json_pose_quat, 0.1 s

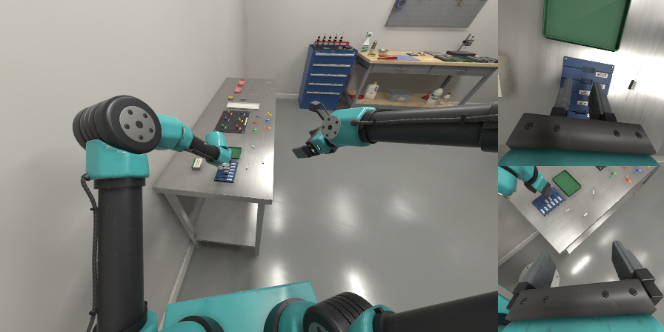R 483 -270 306, 64 32 -70, 61 -76 21, 94. L 703 30 59, 40 -11 -91, -26 -97 0, 30. Camera 51 -11 654, 70 -10 -70, -13 -99 0
{"right": {"position": [0.483, -0.270, 0.306], "rotation": [0.031, -0.855, -0.344, -0.387], "gripper": 0.094}, "left": {"position": [0.703, 0.030, 0.059], "rotation": [0.027, 0.968, -0.127, 0.213], "gripper": 0.030}}

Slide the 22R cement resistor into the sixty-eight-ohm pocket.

{"left": {"position": [0.702, 0.023, 0.047]}}
